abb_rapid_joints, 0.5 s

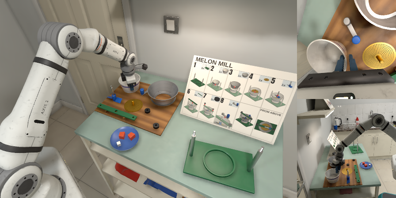R joints -23 47 85 12 40 41, 651 289 60, 10 19 -98, -44 -87 -22, 15. Torso joints 525. Base. Camera 224 -432 693, 45 60 -66, 75 -65 -8
MoveAbsJ [-23.5,46.5,84.7,12.2,39.5,41.3], vmax, fine, tool0;
g_MoveTo 15.4;
Set_torso [525.2];
Set_base [0.0,0.0,0.0];

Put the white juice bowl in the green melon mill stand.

MoveAbsJ [-23.4,45.8,84.8,12.1,40.2,41.4], vmax, fine, tool0;
g_MoveTo 0.1;
Set_base [-0.2,0.0,0.0];
